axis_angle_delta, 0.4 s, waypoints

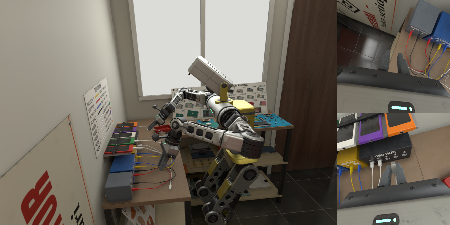R 506 -219 135, 76 -1 -65, -1 -100 0, 15. L 447 370 205, 43 6 -90, 14 -99 0, 21. Base. Camera 448 1152 740, -6 -94 -34, -99 8 -6

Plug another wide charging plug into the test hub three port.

right position: 3.1 3.1 -7.4; rotation: 0.68 0.28 0.68 0.2; gripper: 0.0
left position: 0.0 0.0 0.0
base: 0.0 0.0 0.0
